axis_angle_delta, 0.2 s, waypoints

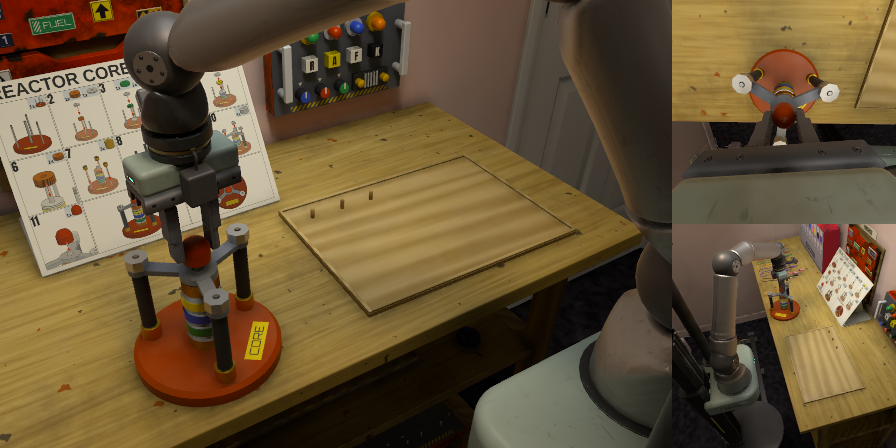R 378 419 1033, 0 0 -100, 12 -99 0, 33. Base. Camera -211 582 1479, 70 -42 -58, -51 -86 1

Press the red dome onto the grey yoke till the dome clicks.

position: 0.1 -0.1 -0.5; gripper: 0.0
base: 0.0 0.0 0.0
